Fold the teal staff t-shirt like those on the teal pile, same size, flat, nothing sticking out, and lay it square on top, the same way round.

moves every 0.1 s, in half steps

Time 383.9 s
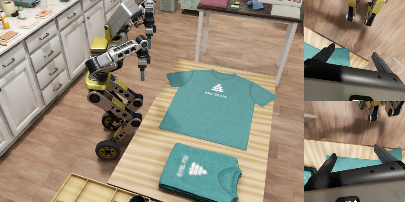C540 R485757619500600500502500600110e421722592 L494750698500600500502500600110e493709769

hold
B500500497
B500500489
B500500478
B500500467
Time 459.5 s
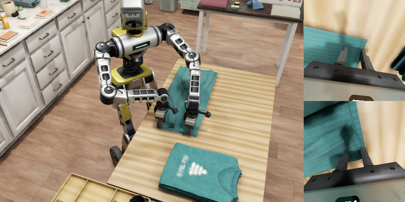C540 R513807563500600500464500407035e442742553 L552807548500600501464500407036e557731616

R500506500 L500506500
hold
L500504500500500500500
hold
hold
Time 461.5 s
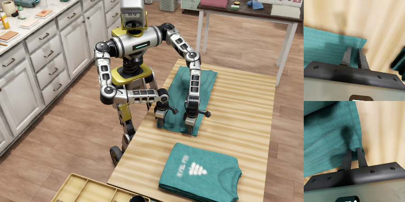C540 R513807563500600500464500407016e442742553 L552807548500600499464500407017e558731617

hold
R500504500500500500497 L498506501501500502497
hold
R498504501501500502497 L501506502500500500497
hold
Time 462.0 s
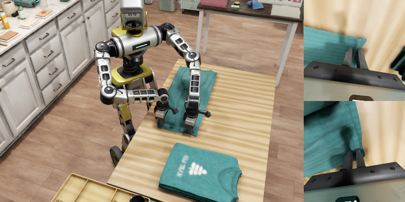C540 R513807563500600500464500407011e442742553 L552807548500600499464500407014e557731617

R500504500502500499497 L500506500502500499497
hold
R499504498500500500497 L499506503501502502497
hold
L500506500500500500497
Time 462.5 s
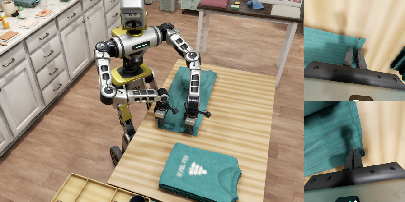C540 R513807563500600500464500407003e442742553 L552807548500600500464499407010e558731617

L500506500
hold
hold
R500504500500500500535
hold
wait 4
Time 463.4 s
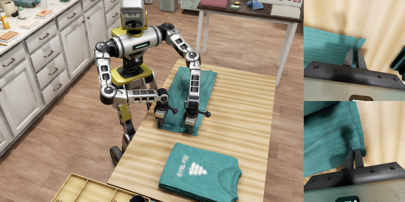C540 R513807563500600500464500407022e442742553 L552807548500600499464500407010e557731617

hold
hold
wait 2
R502492499
R504478500
R509470501e509478495
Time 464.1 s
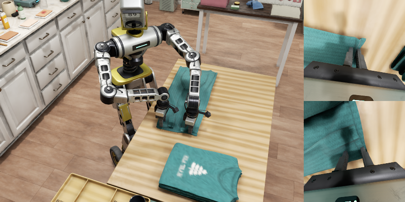C540 R513804563500600500464500407038e442742553 L552807548500600500464500407010e558731617

R509470501
R504482500
hold
R500500500
hold
R500502500
R500516500
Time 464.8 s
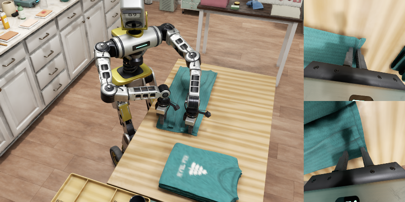C540 R514801564500600500464500407038e443739552 L552807548500600500464500407010e558731617

R499532503
R499534503
R498526501
R500516500
R500510500
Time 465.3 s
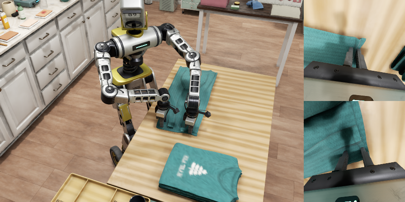C540 R514807564500600500464500407038e443742553 L552807548500600500464500407010e558731617

hold
hold
R500508500501500502497
R501508502
R501508502502500499497
R501508504502500499497
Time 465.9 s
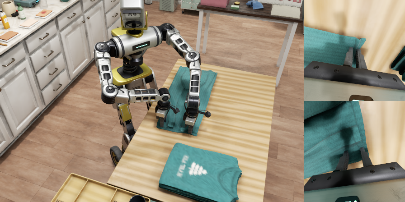C540 R514807564500600500464500407034e444742553 L552807548500600499464500407010e558731617

R500508504500500500497
R500508504501500502497
R500508504503500501497
R501508504502500499497
R501508504500500500497
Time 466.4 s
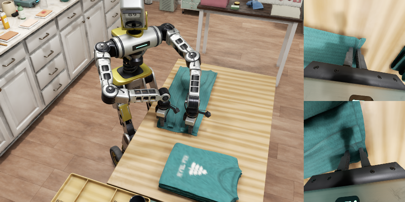C540 R514807565500600500464500407028e444742554 L552807548500600499464500407010e558731617

R500508504501500502497
R500508504
R500508504502498499497
hold
R500508504503500501497
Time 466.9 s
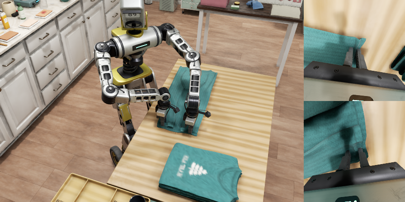C540 R515807565501600499464500407024e444742554 L552807548500600499464500407010e558731617

hold
R501508504500500500497
hold
R499508503501500502497
hold
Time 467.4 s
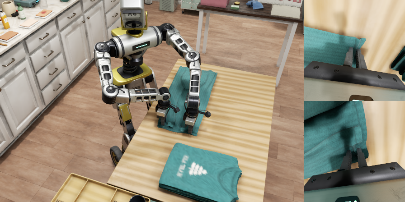C540 R515807566500600499464499407018e445742554 L552807548500600499464500407010e558731617

R498508501502500499497
hold
R498508501501500502497
hold
R500508500501498502497
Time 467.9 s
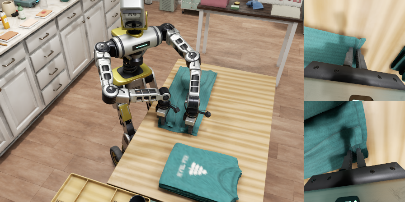C540 R515807566500600500464500407014e445742554 L552807548500600499464500407010e558731617

hold
R498508501500500500497
hold
R498508501502500499497
hold
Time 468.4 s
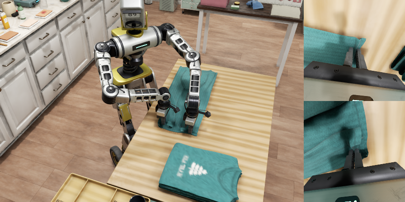C540 R515807566500600500464500407004e444742554 L552807548500600499464500407010e558731617

R500508500501500502497
hold
hold
R497506499500500500536
R497504497
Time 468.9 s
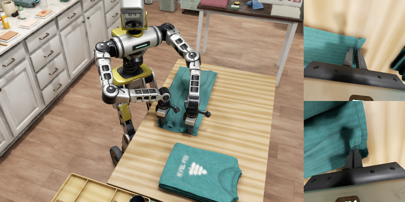C540 R515807566500600500464500407002e444742554 L552807548500600499464500407010e558731617

R498504494
R498504494
R497504493
R497504493
R498504494
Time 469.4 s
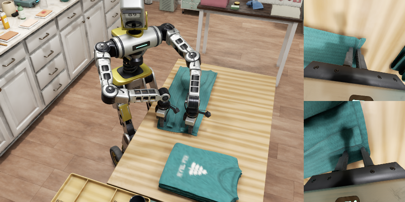C540 R514807565500600500464500407038e444742553 L552807548500600499464500407010e558731617

hold
hold
hold
R497480493
R495460487
R496466491
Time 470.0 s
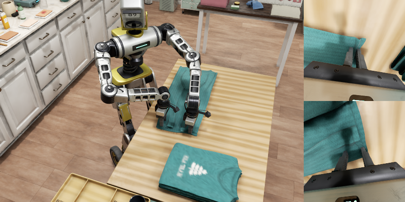C540 R514803563500600500464500407038e443740553 L552807548500600500464500407010e558731617

hold
hold
hold
R498502490509500496518
R495504481515500494500
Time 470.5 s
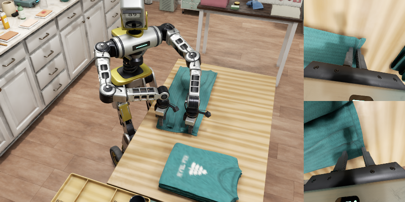C540 R513801561502600504464504407056e441739552 L552807548500600499464500407010e558731617

R494514483511500496500
R498526494
R500528500
R500524500
R500516500
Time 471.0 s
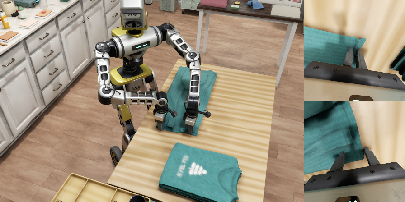C540 R512807560503600507464508407056e439742553 L552807548500600500464500407010e558731617

R502510499
hold
hold
R501502504502500499497
R504502509504500499500
R504502509504500499497
